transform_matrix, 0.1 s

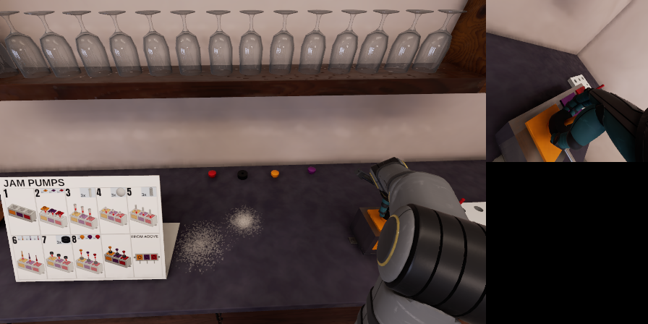R 424 -286 145, 1 -2 -100, 29 -96 2, 38, tips 11 13 104, 18 63 105, 3 64 105. Base. Camera 24 155 662, 78 -3 -63, -4 -100 0
matrix: 0.957 0.290 0.007 0.424 0.290 -0.957 -0.024 -0.286 -0.001 0.025 -1.000 0.145; gripper: 0.038; thumb: 0.011 0.013 0.104; index: 0.018 0.063 0.105; middle: 0.003 0.064 0.105
base: 0.000 0.000 0.000

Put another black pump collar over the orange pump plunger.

matrix: 0.939 -0.344 -0.014 0.424 -0.344 -0.938 -0.040 -0.290 0.000 0.042 -0.999 0.143; gripper: 0.022; thumb: 0.014 0.028 0.102; index: 0.017 0.055 0.104; middle: 0.004 0.058 0.104
